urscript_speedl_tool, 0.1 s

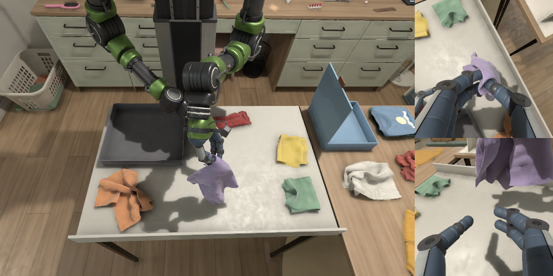R 42 750 446, 40 52 -75, -89 3 -46, 32, tips 0 -25 145, 12 24 146, -12 24 147. L 38 600 329, 34 91 -25, -51 -5 -86, 0, tips 0 5 147, 12 -7 148, -12 -7 148. Base. Camera 868, 3 83 55, 100 -3 0

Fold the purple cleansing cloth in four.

speedl(in_tool([0.040, -0.045, 0.050, -0.07, 0.15, 0.12]), a=5) # right
rq_move(190) # right
set_thumb([0.000, 0.000, 0.000]) # right
set_index([0.000, 0.000, 0.000]) # right
set_middle([0.000, 0.000, 0.000]) # right
speedl(in_tool([0.000, 0.000, 0.000, 0.00, 0.00, 0.00]), a=5) # left
rq_move(255) # left
set_thumb([0.000, 0.000, 0.000]) # left
set_index([0.000, 0.000, 0.000]) # left
set_middle([0.000, 0.000, 0.000]) # left
set_base([0.000, 0.000, 0.00])
